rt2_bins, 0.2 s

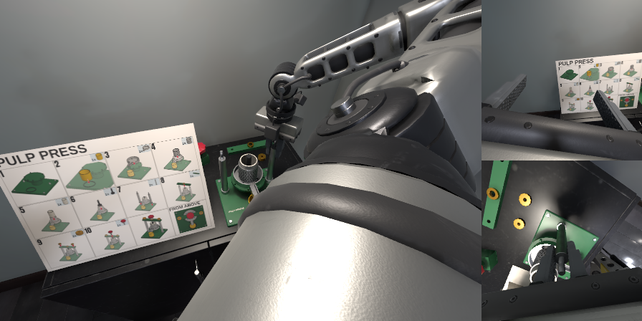R 227 -466 153, 0 0 -100, -100 -1 0, 19. L 425 150 423, 69 -61 -39, -72 -63 -30, 110. Base. Head -57 47. Camera 83 -67 555, 37 -57 -73, -84 -54 0

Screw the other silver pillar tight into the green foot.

0 128 128 128 128 129 43 229 128 128 128 128 128 128 0 128 128 128 128 128
